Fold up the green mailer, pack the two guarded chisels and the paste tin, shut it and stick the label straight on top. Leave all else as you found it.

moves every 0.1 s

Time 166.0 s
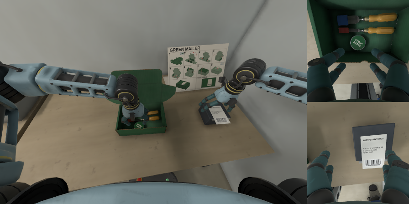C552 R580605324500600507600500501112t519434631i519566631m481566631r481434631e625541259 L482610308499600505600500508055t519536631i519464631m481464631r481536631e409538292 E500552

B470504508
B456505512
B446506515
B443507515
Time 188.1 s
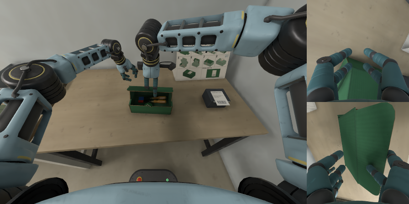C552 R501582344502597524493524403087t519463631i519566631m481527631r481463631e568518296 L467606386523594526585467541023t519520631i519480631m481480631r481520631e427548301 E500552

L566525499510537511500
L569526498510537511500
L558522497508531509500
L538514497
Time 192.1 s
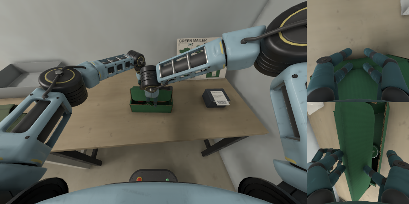C552 R501603346502587549495549413089t519462631i519568631m481519628r481463631e564519297 L493617382523593528597480489023t519520631i519480631m481481631r481519631e439552303 E500552

hold
Rt500501500
R500499499500500500500 L500499499
Rt499502500
Rt499502501
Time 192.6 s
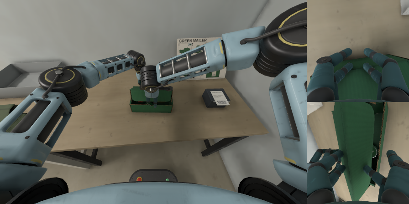C552 R501603345502587549495549413089t519463631i519568631m481519628r481463631e564519297 L493617382522593527597480489023t519520631i519480631m481481631r481520631e439552303 E500552

R501500500
hold
Rt501502500 L500500498m500499500
R501500501t501501499m500499500 L501501497m500499500
R501501501501501499500t502501498 L501501496
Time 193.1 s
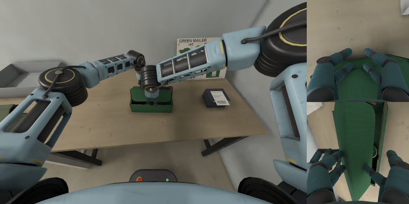C552 R501603345502587549495549413088t519463632i519568631m481520629r481463631e564519297 L493617382522593527597480489023t519520631i519480631m481481631r481520631e439552303 E500552

R501506500500501499500t501500498 L501501496
R501512497
R501517495
R501518493498500500500
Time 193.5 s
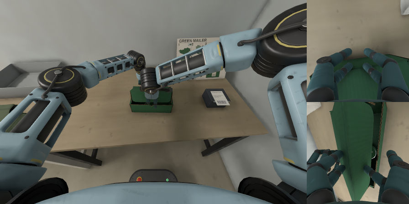C552 R501606345503587549495549413089t520463630i519568631m481520628r481463631e563520297 L493617382523593528597480489023t519520631i519480631m481480631r481519631e439552303 E500552

R501516493491500500500 Lr500501501
R500513493484500501500t499500502 Lm500500501
R500510491478500501500t498501502r500502499
R500510489475500502500t497504503r500503499
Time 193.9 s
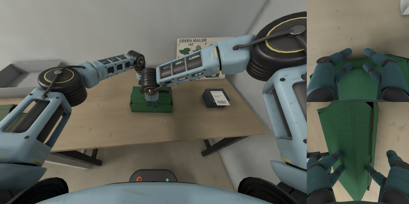C552 R501610342502593537495537407089t519462631i519568631m481522629r481462631e564524299 L493617382523593528597480489023t519520631i519480631m481480631r481519631e439552303 E500552

R500510487475500502500r500504499
R499511485476500502500r500504500 Lr500502501
R498511485477500502500t500504500r500501500
R499511487480500502500t502504498r500499501 Lr500501500
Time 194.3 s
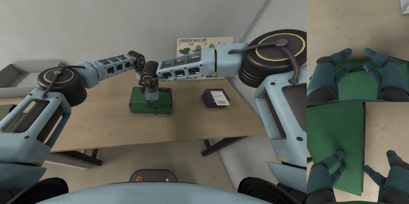C552 R501614338501599512495512401088t517463633i519568631m481519629r481465631e565531301 L493617381522594527597480489023t519520631i519480631m481480632r481520632e438552303 E500552

R499508491t504499498
Rt503496497r500498500 Lm500500499r500499499
Rt503496497r500499500
Rt501498499r500499500
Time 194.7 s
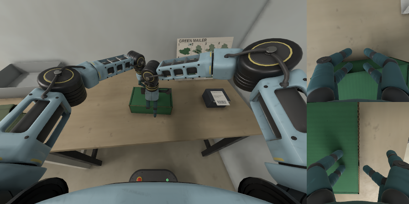C552 R501615335500600501495501400090t520461630i519568631m481519629r481462631e565534302 L493617381522594527597480489023t519520631i519480631m481480631r481520631e438552303 E500552

Rt499501501
R500500499500500500500t498502502r500501501
Rr500502501
hold
R500500499r500502501
Rr500503500
hold
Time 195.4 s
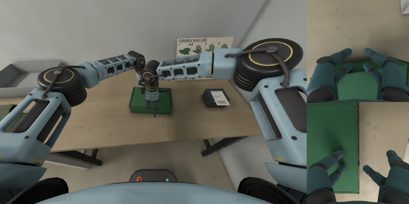C552 R501615336500600502495502400089t519463631i519568631m481519629r481463632e565534302 L493617381522594527597480489023t519520631i519480631m481480631r481519631e438552303 E500552

R500501498498500500500r500502499
L499499499
Rr500501499
Rt499501500
Rr500499500
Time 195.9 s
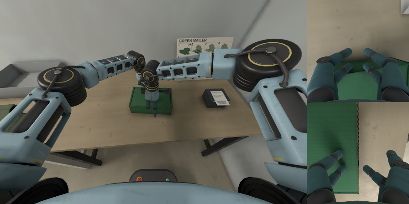C552 R501615335500600500495500400089t518462631i519568631m481519629r481464631e565535302 L493617381522594527597480489023t519520631i519480631m481480631r481519631e438552303 E500552

Rt499502500
Rt499503500
Rt499504501
R500499499t500505500i500494500m500506502r500505500 L499497499t500503499i500497499m500497500r500503500
R508484499501499500500t501511500i500486500r500511500 L494482500
R518467499504498500500i500487500 L486464501499499501500i500498500
R532464504509496501500t501505500i500488500r500505500 L472461493497496502500
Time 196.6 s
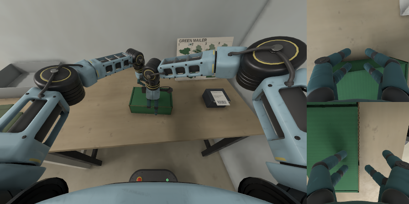C552 R503612335500600502495502400069t519472631i519557631m481524631r481471631e568532301 L491613381522594527597480489028t519522631i519478631m481478631r481522631e437550303 E500552

R544472510515493501500t500503500i500488500r500503500 L458470482495494503500
R551485516519491501500i500488500 L448483473493492504500
R553492519521491501500i500488500 L443492468492491504500
R553495520522491501500i500488500 L441497466491491504500t500500501
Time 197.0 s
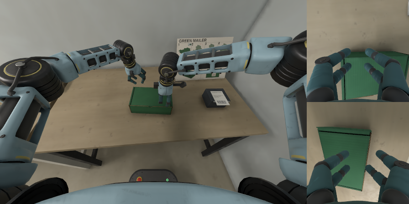C552 R517605341497598520503520402053t519474631i519544631m481525631r481474631e583526296 L477605375517596523599483498029t519523631i519478631m481477631r481522631e423544300 E500552

R554496520522490502500i500488500 L441498465490490504500
R553497519522490502500i500488500 L440499464490490505500
R553499519522490502500i500488500e553516470 L441499464490490505500
R552502518522490503500t500505499i500495499m500493499r500508499e553528468 L441499464490491505500
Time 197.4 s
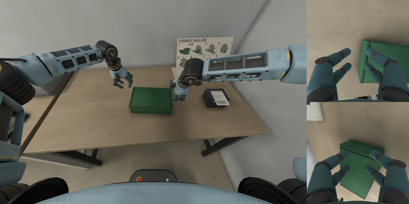C552 R534604348491590543513544411040t519475631i519530631m481525631r481474631e600527287 L458605364511598515599488510029t519523631i519478631m481477631r481522631e409541293 E500552

R551506518522490503500t500499500i500495500m500501500r500501500e554539464 L441499465490491504500
R550510517523490504500t500499500e550543460 L440499465490491504500
R549514516523491504500e542542459 L440498465490490505500
R549517516522491505500e535542458 L440499464490490505500e473497473
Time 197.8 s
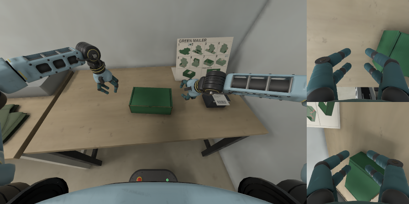C552 R550606355482577562520564426035t519475631i519526631m481525631r481476631e617539275 L439604353505600506598493520029t519523631i519478631m481477631r481522631e397540284 E500552

R546519514521491505500e527539462 L442499465490490505500
R535515510516493504500e518526471 L457499474
R521509504r500499500 L475500484
R509503501
